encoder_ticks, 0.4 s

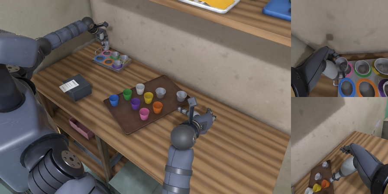R joints 33 60 -16 121 -126 61 -78, 576 -253 267, 45 76 -47, 81 -57 -14, 96, tips 15 -12 123, 21 106 124, 4 106 125, -13 107 122, -28 104 102. L joints 68 56 -57 47 61 -55 37, 672 604 100, 14 -16 -98, -74 -67 0, 34, tips 15 -13 125, 15 -82 126, 6 -43 71, -10 -41 63, -21 -40 58. Torso joints 683. Base. Camera 92 -531 863, 45 53 -71, 78 -62 3
2420,2732,1869,3428,609,2741,1161,96,15,-12,123,21,106,124,4,106,125,-13,107,122,-28,104,102,2825,2685,1401,2587,2737,1420,2469,34,15,-13,125,15,-82,126,6,-43,71,-10,-41,63,-21,-40,58,683,0,0,2048

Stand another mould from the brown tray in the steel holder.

2420,2732,1868,3428,609,2741,1161,96,15,-12,123,21,106,124,4,106,125,-13,107,122,-28,104,102,2813,2681,1403,2580,2736,1434,2469,31,15,-15,125,15,-80,126,6,-43,72,-10,-41,64,-21,-40,58,683,0,0,2048
